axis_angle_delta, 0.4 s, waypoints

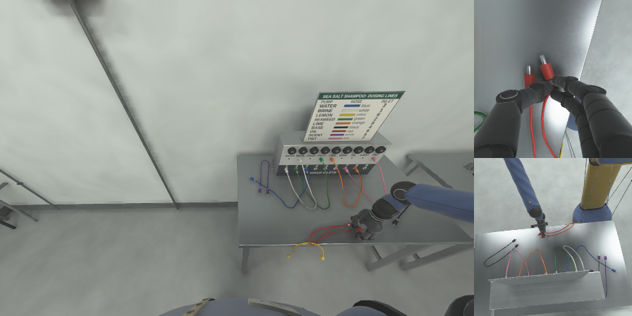R 480 -658 872, 1 -2 -100, -100 -9 0, 0, tips 0 -13 175, 15 7 176, -15 5 177. Base. Camera 137 -12 1749, 73 -1 -68, -1 -100 -1

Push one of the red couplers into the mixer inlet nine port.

position: 0.0 0.0 -0.1; thumb: 0.0 2.3 -1.3; index: 0.0 -1.4 -0.7; middle: 0.0 -2.0 -1.0
base: 0.0 0.0 0.0
